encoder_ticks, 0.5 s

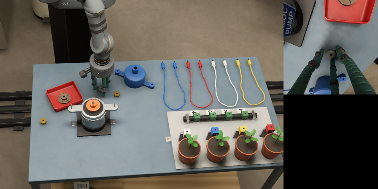R joints 33 -72 52 112 -5 19 -127, 463 126 16, 0 0 -100, -32 -95 0, 45. Torso joints 820. Camera 1650 99 1634, -58 10 -81, 7 99 7
2428,1233,2642,3322,1990,2259,600,45,820

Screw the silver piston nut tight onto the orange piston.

2435,1228,2642,3326,2005,2245,589,22,820
